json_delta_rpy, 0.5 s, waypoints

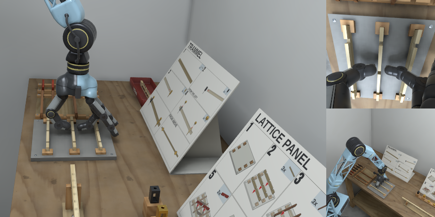R 514 -313 19, -3 1 -100, 96 -28 -3, 16, tips 0 -21 158, 30 123 159, 0 19 160, -30 116 164. Camera 115 -1386 569, 51 78 -38, 86 -50 11

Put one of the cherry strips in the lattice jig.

{"arm": {"position": {"x": 0.3, "y": 0.9, "z": 10.5}, "rotation": {"roll": 0.0, "pitch": 0.1, "yaw": 0.0}, "thumb": {"thumb_x": 0.0, "thumb_y": 0.1, "thumb_z": -1.0}, "index": {"index_x": 0.0, "index_y": 2.8, "index_z": -2.5}, "middle": {"middle_x": 0.0, "middle_y": -0.2, "middle_z": 0.0}, "ring": {"ring_x": 0.0, "ring_y": 8.4, "ring_z": -7.4}}}
